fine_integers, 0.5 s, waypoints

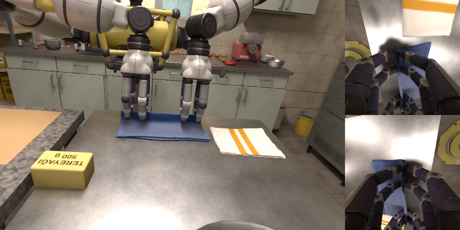R 650 -54 38, 20 -5 -98, -95 24 -21, 1, tips 29 -11 234, 29 16 235, -29 13 235, -29 -14 235. L 704 157 38, 20 -5 -98, 95 -24 20, 2, tips 29 0 232, 29 -27 232, -29 -25 232, -29 1 231. Camera 1391 -133 388, -87 27 -42, 26 96 9
65003,-5411,3771,-18425,23700,-2494,118,2945,-1058,23436,2948,1621,23451,-2948,1349,23481,-2948,-1369,23494,70379,15746,3762,23466,18250,1863,151,2944,-31,23172,2948,-2741,23209,-2948,-2542,23166,-2948,146,23083

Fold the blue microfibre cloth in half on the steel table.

65013,-5423,3782,-18428,23700,-2487,6445,2946,-4593,23422,2948,4559,23434,-2948,4662,23452,-2948,-4639,23467,70397,15786,3759,23475,18248,1857,5845,2945,4129,23467,2948,-4523,23459,-2948,-4510,23446,-2948,4625,23451
